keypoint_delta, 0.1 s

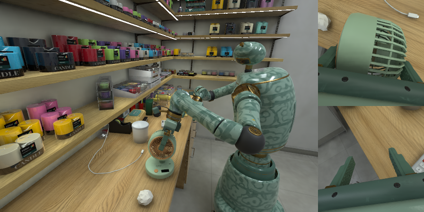R 195 405 922, -47 65 -60, -79 0 62, 70. L 22 392 606, -34 93 -12, 13 17 98, 97. Camera 526, 0 34 94, 100 -1 0

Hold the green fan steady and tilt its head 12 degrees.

R500500500500500500500500500 L490503477498500490504500502
